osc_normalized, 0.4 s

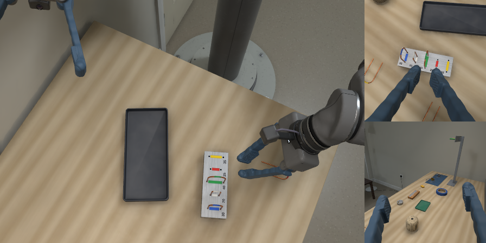R 492 -518 432, 98 -14 -10, -12 -97 22, 124. L 637 -178 152, 3 -54 -84, -98 16 -13, 17. Camera 793 -350 913, -34 7 -94, 17 99 1

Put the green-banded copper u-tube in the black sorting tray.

[0.000, 0.001, 0.000, 0.000, 0.000, 0.000, -1.00, 0.002, -0.062, -0.098, 0.000, 0.000, 0.000, 0.72]
